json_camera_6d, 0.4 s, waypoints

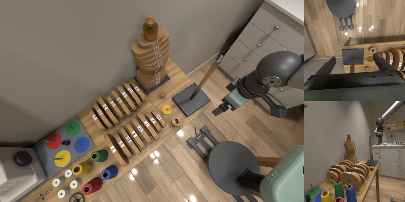R 277 7 513, 2 34 94, -79 58 -19, 110. Base. Camera 756, -2 -34 -94
{"arm": {"position": [0.277, 0.007, 0.513], "rotation": [0.608, 0.744, -0.276, -0.794, 0.577, -0.193], "gripper": 0.110}, "base": [0.000, 0.000, 0.000]}

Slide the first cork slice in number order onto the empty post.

{"arm": {"position": [0.262, 0.017, 0.517], "rotation": [0.484, 0.826, -0.289, -0.874, 0.444, -0.196], "gripper": 0.053}, "base": [0.000, 0.000, 0.000]}
